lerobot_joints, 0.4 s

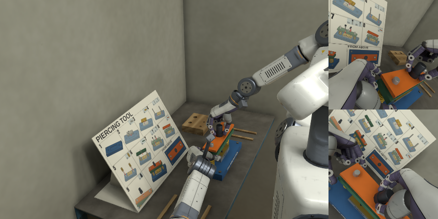R joints 28 141 -60 130 137 -15 -25, 314 -492 955, 0 -1 -100, 100 0 0, 23, tips 14 28 124, 24 66 125, 6 67 125, -10 42 56, -22 41 51. L joints 63 -13 -87 86 32 -33 106, 343 -396 914, -44 -77 -47, -87 49 0, 47, tips 15 -5 124, 15 -89 126, 6 -43 74, -10 -40 67, -21 -39 60. Torso joints 615. Base. Camera 218 643 1632, 24 -86 -45, -97 -24 -6
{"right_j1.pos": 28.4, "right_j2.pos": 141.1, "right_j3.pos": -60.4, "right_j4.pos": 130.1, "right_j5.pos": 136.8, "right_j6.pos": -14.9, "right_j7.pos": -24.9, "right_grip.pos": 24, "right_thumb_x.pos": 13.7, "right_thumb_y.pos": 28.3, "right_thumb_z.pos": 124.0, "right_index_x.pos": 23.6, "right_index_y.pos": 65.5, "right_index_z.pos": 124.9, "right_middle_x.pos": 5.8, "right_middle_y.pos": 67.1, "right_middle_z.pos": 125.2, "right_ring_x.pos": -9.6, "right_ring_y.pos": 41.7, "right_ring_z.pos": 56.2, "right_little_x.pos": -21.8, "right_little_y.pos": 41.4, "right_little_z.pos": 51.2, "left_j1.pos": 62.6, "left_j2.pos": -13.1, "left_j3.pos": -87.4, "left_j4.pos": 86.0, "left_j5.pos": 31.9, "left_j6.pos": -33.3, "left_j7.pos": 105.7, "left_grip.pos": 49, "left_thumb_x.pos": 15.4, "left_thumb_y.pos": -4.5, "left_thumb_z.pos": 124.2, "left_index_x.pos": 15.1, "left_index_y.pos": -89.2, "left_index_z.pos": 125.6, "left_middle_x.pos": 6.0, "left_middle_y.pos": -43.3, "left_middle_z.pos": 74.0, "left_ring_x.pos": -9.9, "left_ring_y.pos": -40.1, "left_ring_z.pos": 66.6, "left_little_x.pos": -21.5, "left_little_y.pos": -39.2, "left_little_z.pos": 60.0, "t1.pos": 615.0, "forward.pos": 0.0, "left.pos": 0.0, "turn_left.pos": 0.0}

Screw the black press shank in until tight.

{"right_j1.pos": 29.4, "right_j2.pos": 140.6, "right_j3.pos": -60.4, "right_j4.pos": 129.7, "right_j5.pos": 136.6, "right_j6.pos": -16.0, "right_j7.pos": -25.6, "right_grip.pos": 8, "right_thumb_x.pos": 15.4, "right_thumb_y.pos": 39.9, "right_thumb_z.pos": 121.0, "right_index_x.pos": 22.9, "right_index_y.pos": 59.8, "right_index_z.pos": 123.4, "right_middle_x.pos": 5.8, "right_middle_y.pos": 61.1, "right_middle_z.pos": 123.2, "right_ring_x.pos": -10.6, "right_ring_y.pos": 43.0, "right_ring_z.pos": 55.6, "right_little_x.pos": -21.5, "right_little_y.pos": 41.6, "right_little_z.pos": 50.9, "left_j1.pos": 62.6, "left_j2.pos": -13.1, "left_j3.pos": -87.3, "left_j4.pos": 86.0, "left_j5.pos": 31.8, "left_j6.pos": -33.5, "left_j7.pos": 105.8, "left_grip.pos": 40, "left_thumb_x.pos": 15.4, "left_thumb_y.pos": -13.5, "left_thumb_z.pos": 124.2, "left_index_x.pos": 15.1, "left_index_y.pos": -81.7, "left_index_z.pos": 125.6, "left_middle_x.pos": 6.0, "left_middle_y.pos": -43.3, "left_middle_z.pos": 73.8, "left_ring_x.pos": -10.0, "left_ring_y.pos": -40.2, "left_ring_z.pos": 66.7, "left_little_x.pos": -21.2, "left_little_y.pos": -39.2, "left_little_z.pos": 60.0, "t1.pos": 614.8, "forward.pos": 0.1, "left.pos": -0.1, "turn_left.pos": 0.0}
